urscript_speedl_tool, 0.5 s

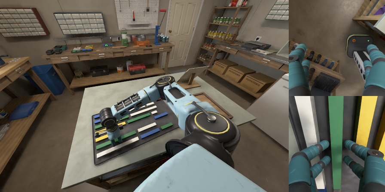R -166 587 260, 0 100 -1, -41 1 91, 28, tips 19 -22 131, 19 22 131, -19 22 131, -19 -22 131. L -528 311 -155, 0 100 0, 68 0 73, 112, tips 19 66 131, 19 -66 131, -19 -66 131, -19 66 131. Base. Head -47 42. Camera 614, 0 67 74, 100 0 0

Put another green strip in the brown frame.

speedl(in_tool([0.000, 0.000, 0.000, 0.00, 0.00, 0.00]), a=5) # right
rq_move(219) # right
set_thumb([0.000, 0.011, 0.000]) # right
set_index([0.000, -0.011, 0.002]) # right
set_middle([0.000, -0.006, 0.002]) # right
set_ring([0.000, 0.010, 0.000]) # right
speedl(in_tool([0.000, 0.000, 0.000, 0.00, 0.00, 0.00]), a=5) # left
rq_move(0) # left
set_thumb([0.000, 0.000, 0.000]) # left
set_index([0.000, 0.000, 0.000]) # left
set_middle([0.000, 0.000, 0.000]) # left
set_ring([0.000, 0.000, 0.000]) # left
set_base([0.000, 0.000, 0.000])
set_head([0.00, 0.00])
